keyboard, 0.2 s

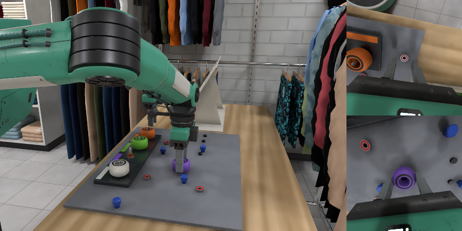R 27 388 755, 0 100 0, 21 0 98, 53. L -81 372 1080, 0 100 0, 20 0 98, 36. Base. Camera 421, 0 30 95, 100 -1 0

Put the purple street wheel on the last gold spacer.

R> a13 r13 w4 x10
